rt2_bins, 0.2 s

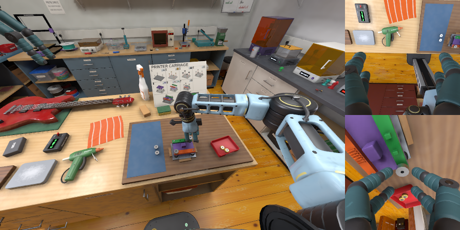R 441 -176 959, -10 -27 -96, 93 -36 1, 29, tips 19 -22 131, 19 22 131, -19 23 131, -19 -22 131. L 476 304 1351, 0 0 -100, 0 -100 0, 112, tips 19 66 131, 19 -66 131, -19 -66 131, -19 66 131. Base. Head -10 45. Camera 134 -13 1447, 69 -12 -71, -17 -98 0

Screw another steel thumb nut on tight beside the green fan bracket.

0 133 128 126 128 128 203 190 128 128 128 128 128 128 128 128 128 128 128 128 128 128 128 128 128 128 0 128 128 128 128 128 128 128 128 128 128 128 128 128 128 128 128 128
